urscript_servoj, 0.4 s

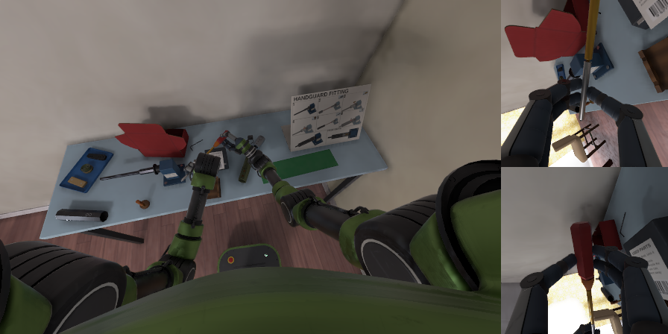R joints -13 20 42 147 -67 37, 669 57 211, 62 76 -18, -16 -10 -98, 19, tips 0 -18 144, 12 18 146, -12 18 146. L joints -20 -3 112 -14 -105 66, 496 210 222, 50 64 -59, -41 -43 -81, 3, tips 0 10 143, 12 -10 146, -12 -10 146. Torso joints 835. Base. Camera 98 -8 961, 47 -6 -88, -12 -99 0
servoj([-0.2280, 0.3485, 0.7295, 2.5677, -1.1685, 0.6500]) # right
rq_move(216) # right
set_thumb([0.000, -0.018, 0.144]) # right
set_index([0.012, 0.018, 0.146]) # right
set_middle([-0.012, 0.018, 0.146]) # right
servoj([-0.3546, -0.0594, 1.9501, -0.2507, -1.8388, 1.1522]) # left
rq_move(249) # left
set_thumb([0.000, 0.010, 0.143]) # left
set_index([0.012, -0.010, 0.146]) # left
set_middle([-0.012, -0.010, 0.146]) # left
set_torso([0.835])
set_base([0.000, 0.000, 0.0000])

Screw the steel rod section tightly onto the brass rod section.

servoj([-0.2293, 0.3463, 0.7333, 2.5689, -1.1667, 0.6525]) # right
rq_move(247) # right
set_thumb([0.000, 0.008, 0.133]) # right
set_index([0.012, -0.007, 0.134]) # right
set_middle([-0.012, -0.007, 0.134]) # right
servoj([-0.4331, -0.0991, 1.9158, -0.4025, -1.7289, 1.2169]) # left
rq_move(255) # left
set_thumb([0.000, -0.008, 0.134]) # left
set_index([0.012, 0.010, 0.136]) # left
set_middle([-0.012, 0.008, 0.138]) # left
set_base([0.000, 0.000, -0.0001])
